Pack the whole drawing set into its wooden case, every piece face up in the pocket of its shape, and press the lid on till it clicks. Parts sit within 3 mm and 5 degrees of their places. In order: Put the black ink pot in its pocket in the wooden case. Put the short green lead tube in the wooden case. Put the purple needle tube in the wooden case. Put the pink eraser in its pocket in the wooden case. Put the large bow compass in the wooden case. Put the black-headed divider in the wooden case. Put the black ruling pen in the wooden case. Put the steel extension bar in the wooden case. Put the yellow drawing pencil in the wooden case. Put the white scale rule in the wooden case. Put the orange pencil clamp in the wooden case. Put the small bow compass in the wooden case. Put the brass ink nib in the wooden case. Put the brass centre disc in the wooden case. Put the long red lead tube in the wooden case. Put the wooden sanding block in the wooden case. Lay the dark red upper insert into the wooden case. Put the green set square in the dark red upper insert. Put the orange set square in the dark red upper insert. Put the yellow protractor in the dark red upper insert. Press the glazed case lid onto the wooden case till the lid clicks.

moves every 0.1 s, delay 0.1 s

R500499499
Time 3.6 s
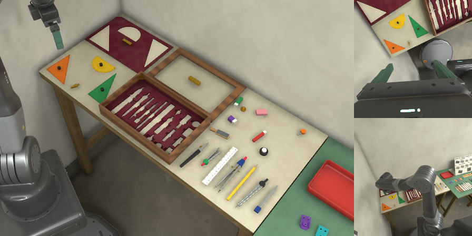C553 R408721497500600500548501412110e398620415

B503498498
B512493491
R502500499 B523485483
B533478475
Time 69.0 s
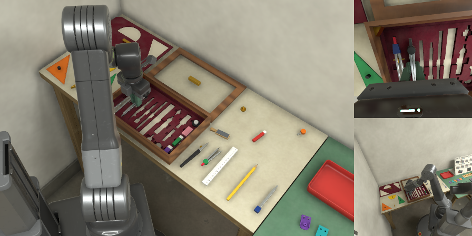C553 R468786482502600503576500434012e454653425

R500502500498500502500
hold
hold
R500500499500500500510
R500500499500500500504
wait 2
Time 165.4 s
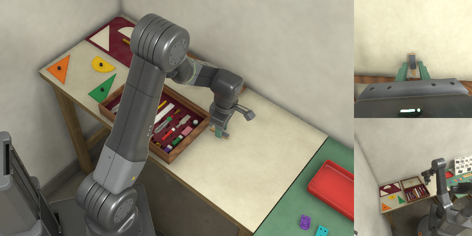C553 R541787452500600500448500415030e494656418

hold
hold
R499499499500500500470
hold
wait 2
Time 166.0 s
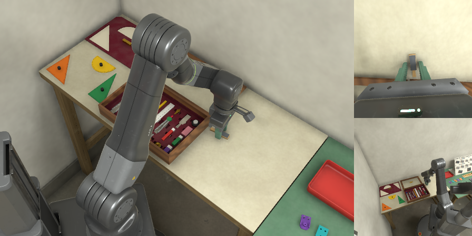C553 R541788452500600500448500415030e494657418

hold
hold
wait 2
R500489499
R500479499
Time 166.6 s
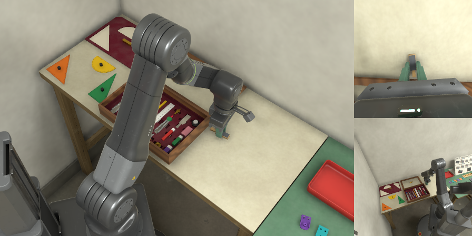C553 R541788452500600500448500415017e494657418

R499473499501499500500
R497471500501497500500
R493471502500492500500
R489475503500486501500
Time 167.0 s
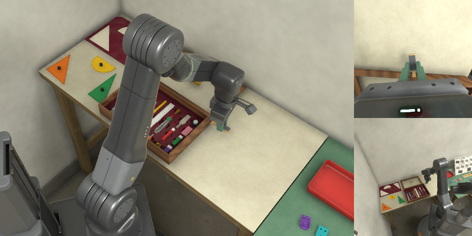C553 R541778452500600501450501414017e490652412

R483481505500479501500
R478486508500473501500
R474491509500468501500
R473496509500466502500
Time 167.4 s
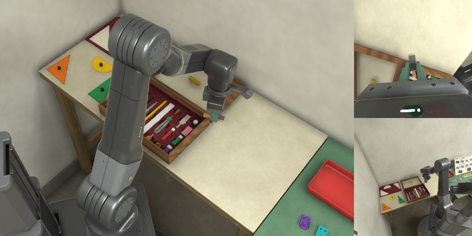C553 R534769455500600500478500402017e483648408

R473499509500465502500
R473502509500465502500
R473505509500465502500
R474508509500466501500
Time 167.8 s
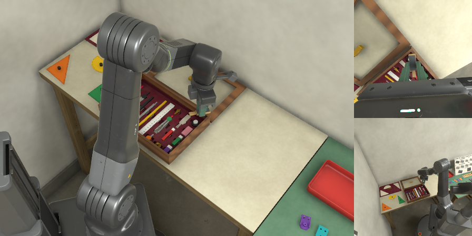C553 R522768459497600499531500405017e478647408

R477512508499471501500
R481515506499477501500
R487518504500484501500
R493519501500490500500
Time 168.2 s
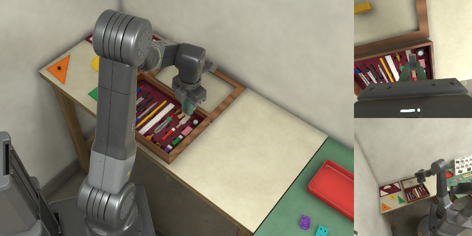C553 R511774463497600496569499428017e475649413

R497518500500495500500
R499516499
R500512499
R500507499
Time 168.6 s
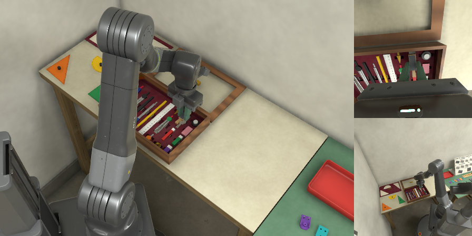C553 R509782464497600496576500435017e476652419

hold
R500500499
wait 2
R500500499
R500502499
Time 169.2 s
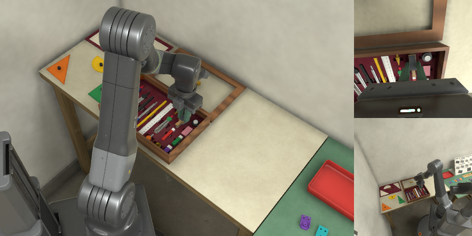C553 R510784464497600496576500435017e477653421

R500503500
R500503501501500500500
R500503500503500498500
R500503499504500497500
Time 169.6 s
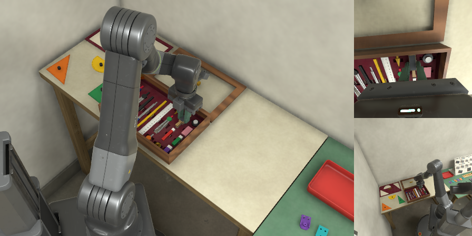C553 R510786464497600497576500435017e477653422

R500502499503500498500
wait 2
R499500499500500500510
R499500499500500500505
hold
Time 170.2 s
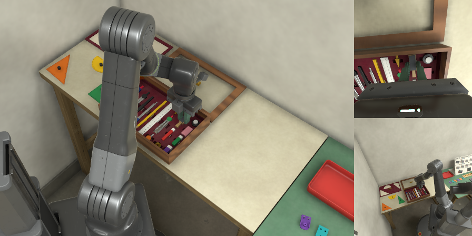C553 R510786464500600501576500435017e476653421

R500500499
hold
hold
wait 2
R500492499
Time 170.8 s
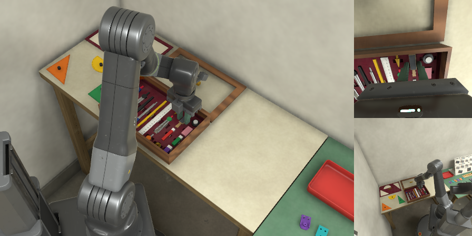C553 R510786464500600500576500435022e476653421

R499483501500499500500
R495476508500496500500
R490475517500492500500
R483477528500487500500
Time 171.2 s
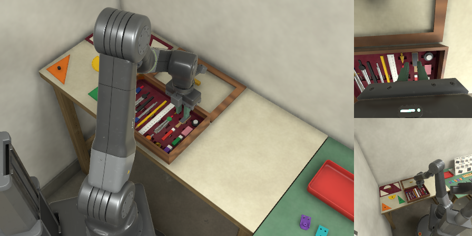C553 R508779467500600500579500438022e474650417

R477480538500482500500
R473485547500478500500
R470491552500475500503
R469496553500474500500
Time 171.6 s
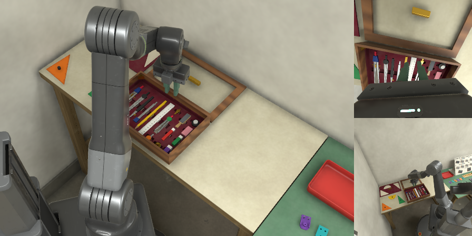C553 R498771485500600500593500464022e469651420

R468499553500474500500
R468501553500475501500
R469503553501475501500
R469505553501475500500
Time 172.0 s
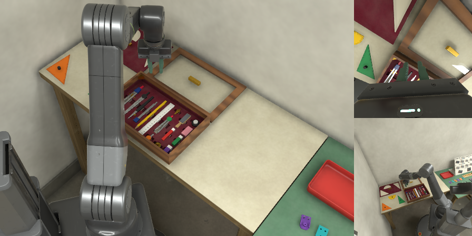C553 R484771510500600499600500503025e463659434

R468506553500474500500
R468507554500474501500
R469508554501475501500
R470509553501475500500
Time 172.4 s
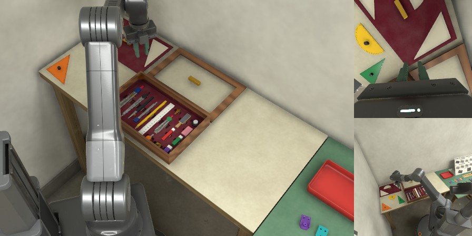C553 R470774534500600499591500542025e456673450

R470508551501476500500
R474508544501479501500
R479508536501483501500
R486507525501488500500
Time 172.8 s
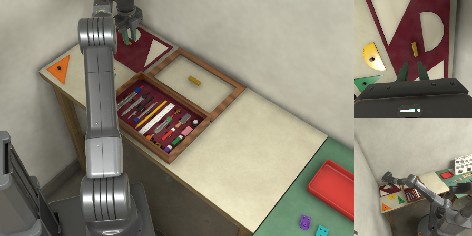C553 R457778555500600499571500570025e450693464

R491506514501493500500
R497504506501497500500
R500504501
hold
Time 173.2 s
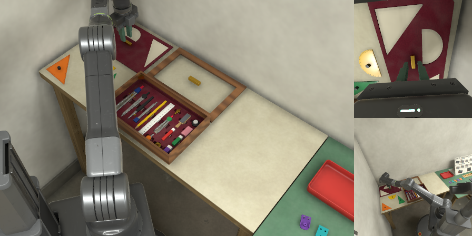C553 R454781561500600500564500577025e447705470

hold
hold
hold
R501507499
R501514499
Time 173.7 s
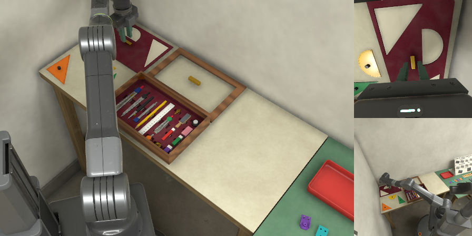C553 R454781561500600500564500577025e447705470

R500514499
R500509499
R500505499
hold
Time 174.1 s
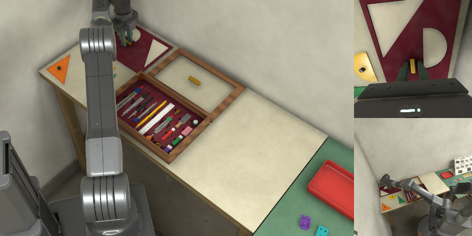C553 R454787561500600500564500577025e447707471

hold
R500499498500500500475
hold
hold
hold
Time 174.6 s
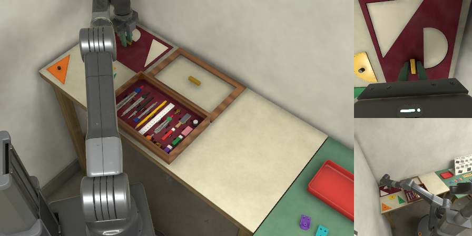C553 R454787561500600500564500577012e447707471

hold
hold
R501486499
R501474499
R502465495
